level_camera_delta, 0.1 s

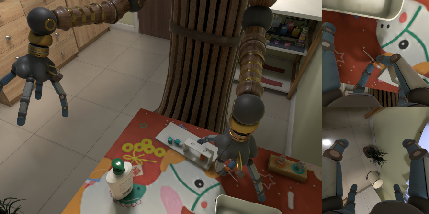R -438 562 593, -29 87 -41, -93 -35 -9, 195, tips 0 -110 179, 110 0 179, 0 109 179, -110 0 179. L 227 727 456, 0 100 0, -80 -1 -60, 16, tips 0 18 179, 135 0 166, 0 -18 178, -135 0 166. Base. Camera 762, 0 69 72, 100 0 0

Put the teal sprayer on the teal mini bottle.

R500500500i501500501m500500500r499500501 L501493500500500500486t500494497i492500505m500508496r508500505 B500500500
